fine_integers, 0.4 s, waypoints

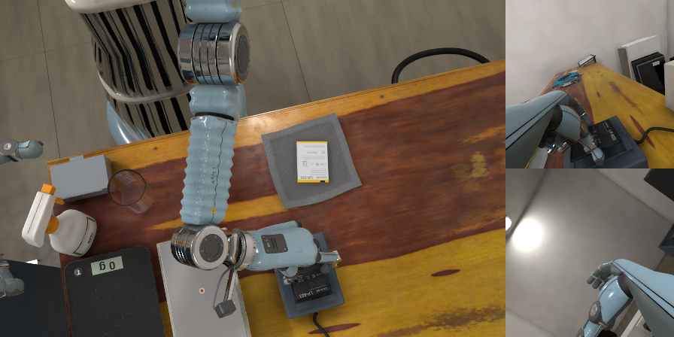R 540 -99 516, 35 93 12, 94 -35 -4, 108, tips 16 23 126, 25 155 127, 7 155 127, -11 156 122, -28 156 103. L 648 211 76, 34 2 -94, 3 -100 -1, 27, tips 17 -53 128, 16 -124 127, 7 -68 76, -10 -65 57, -22 -63 51. Camera 668 110 979, -25 6 -97, 23 97 0
54021,-9898,51571,-13787,-9085,-15071,10800,1609,2282,12634,2491,15525,12730,653,15509,12731,-1139,15581,12247,-2797,15590,10295,64825,21149,7649,-30782,-505,-5447,2693,1707,-5285,12779,1629,-12435,12726,669,-6820,7621,-973,-6469,5740,-2222,-6304,5102

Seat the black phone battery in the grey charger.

54002,-9908,51583,-13786,-9085,-15073,10800,1608,2282,12634,2492,15526,12730,655,15507,12731,-1141,15580,12247,-2798,15591,10295,64806,21436,6448,-30776,-489,-5462,1208,1555,-5695,12780,1673,-11837,12718,769,-6721,7222,-1012,-6477,5768,-2137,-6258,5108
